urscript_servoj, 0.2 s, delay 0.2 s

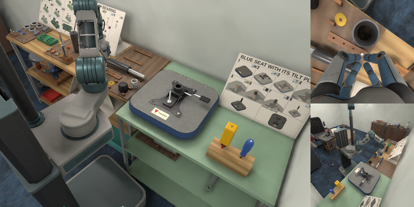R joints -27 -24 38 96 0 47 -33, 472 401 88, -1 -1 -100, 11 99 -1, 17, tips 0 -18 158, 18 0 158, 0 18 158, -18 0 157. Torso joints 585. Base. Camera -169 -617 921, 52 46 -72, 68 -73 2
servoj([-0.4672, -0.4217, 0.6629, 1.6689, -0.0017, 0.8217, -0.5722])
rq_move(228)
set_thumb([0.000, -0.018, 0.158])
set_index([0.018, 0.000, 0.158])
set_middle([0.000, 0.018, 0.158])
set_ring([-0.018, 0.000, 0.157])
set_torso([0.585])
set_base([0.000, 0.000, 0.0000])

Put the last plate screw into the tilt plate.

servoj([-0.4668, -0.4257, 0.6733, 1.6728, 0.0044, 0.8001, -0.5818])
set_thumb([0.000, -0.018, 0.157])
set_index([0.018, 0.000, 0.157])
set_base([0.000, 0.000, -0.0002])
